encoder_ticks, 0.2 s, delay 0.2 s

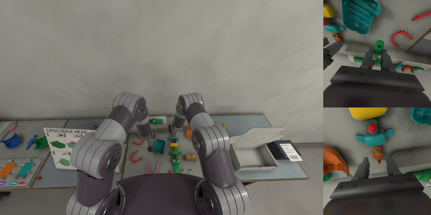R joints -11 60 20 91 15 -12 -5, 512 -113 44, 36 2 -93, -2 100 1, 47. L joints -23 35 39 100 27 -21 -4, 443 66 110, 42 0 -91, 0 100 -1, 25. Torso joints 799. Base. Head -2 49. Camera 22 -3 892, 65 -3 -76, -4 -100 0
1922,2732,2274,3084,2216,1908,1995,47,1787,2450,2497,3190,2355,1815,1999,25,799,0,0,2048,2023,2608

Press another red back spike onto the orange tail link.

1989,2588,2376,3249,1936,1792,2047,47,1787,2451,2496,3190,2356,1815,1998,0,799,0,0,2048,2023,2608
